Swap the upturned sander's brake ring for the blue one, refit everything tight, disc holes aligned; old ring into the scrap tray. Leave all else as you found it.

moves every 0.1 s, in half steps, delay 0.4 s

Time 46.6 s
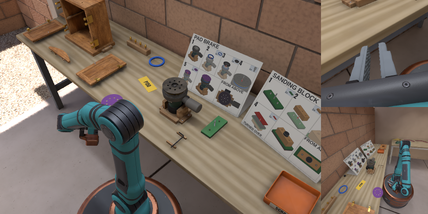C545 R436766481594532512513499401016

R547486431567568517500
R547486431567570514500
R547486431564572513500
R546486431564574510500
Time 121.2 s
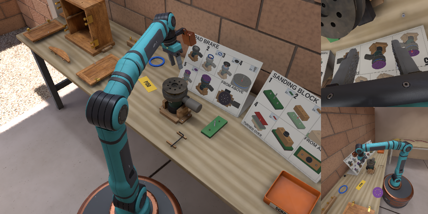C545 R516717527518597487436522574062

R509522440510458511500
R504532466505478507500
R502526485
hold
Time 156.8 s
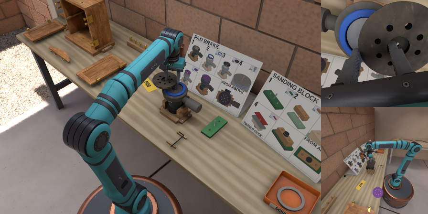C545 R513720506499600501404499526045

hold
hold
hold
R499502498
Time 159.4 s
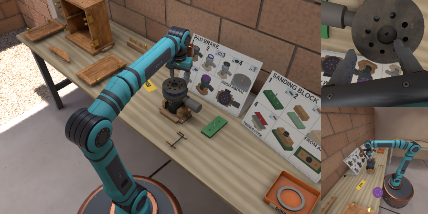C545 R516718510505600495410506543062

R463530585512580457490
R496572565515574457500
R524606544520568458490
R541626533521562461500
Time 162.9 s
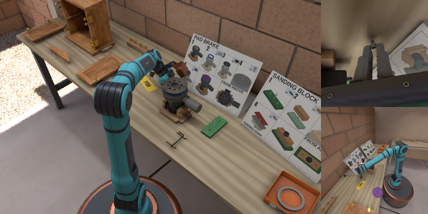C545 R515768545554583486525500597009

R496370453
R497366447499502498500
R499364447
R498364445
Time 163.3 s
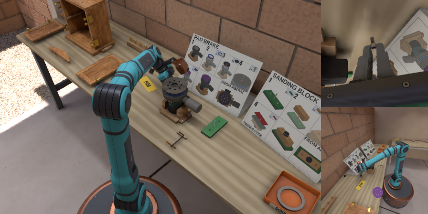C545 R515757543554583486525500597009

R498362445
R497366441
R495378429
R495400412
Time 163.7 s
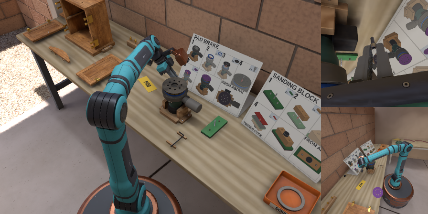C545 R515736535555582485526500597009

R493438390
R492476378
R493508388500500500500
R494524415
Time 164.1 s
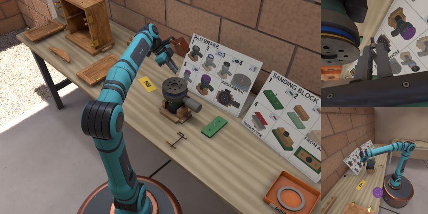C545 R514717525555582485526500597009

R497522449
R498514476
hold
hold
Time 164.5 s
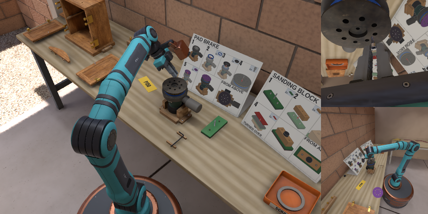C545 R513715508555582485526500597009

hold
R498512499
R498522499
R498524499
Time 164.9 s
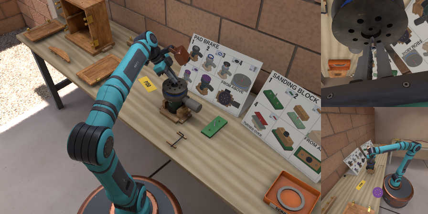C545 R513717505555582485526500597009

hold
hold
hold
hold
R499500498
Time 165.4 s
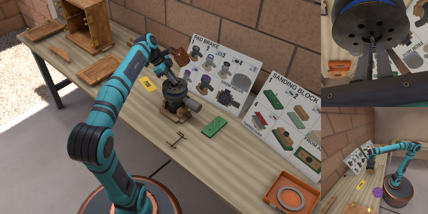C545 R513720505555582485526500597009

R499504498
R499508498
R499510498
R499510498
R499510498
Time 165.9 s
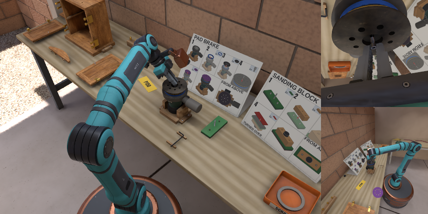C545 R513721505555582485526500597009

R499508498
hold
hold
hold
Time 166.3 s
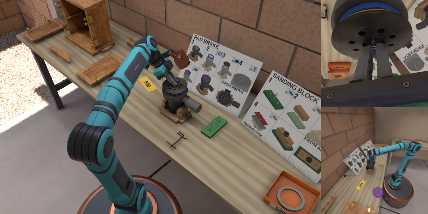C545 R513723505555582485526500597009

hold
hold
hold
hold
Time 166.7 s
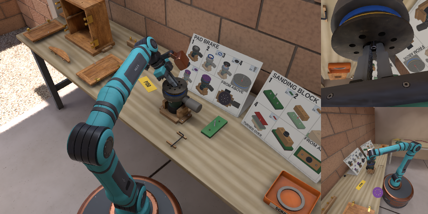C545 R513724505555582485526500597009

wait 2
R499498498
R499500498500502500500
R499500496500516500500
R499500496500532500500
R499500496500546500500
R498500494502552499500
R498500494502556499500
R497500495502554499500
R498500497500540500500
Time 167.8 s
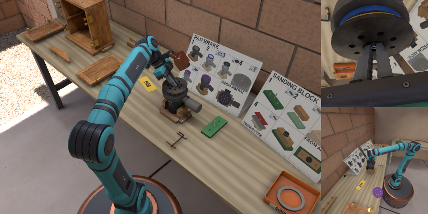C545 R513724505552582478538500593009

hold
hold
hold
hold
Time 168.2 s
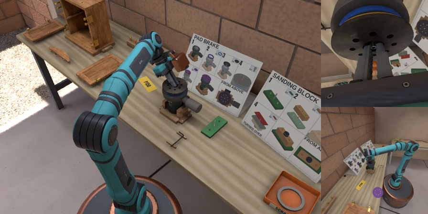C545 R513724504544583465562500579009

R499500498500500500510
R499500498500500500504
hold
hold
R500498497
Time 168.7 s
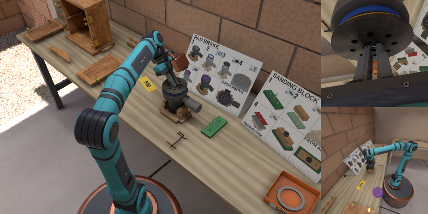C545 R512724504543582463565500576009

R500486497
R497474500
R487472509
R471480522
R451490539
R439496549
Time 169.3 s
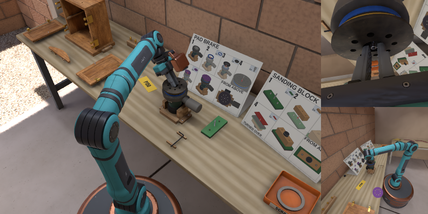C545 R513723504543582463565500576012

R441498548
R450498540
R468498524
R481498511
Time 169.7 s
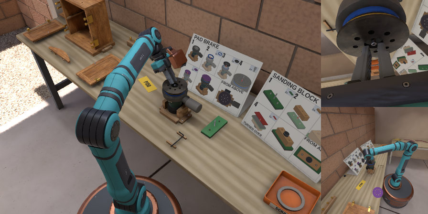C545 R508720508543582463565500576013

hold
hold
hold
R500490484504508502500
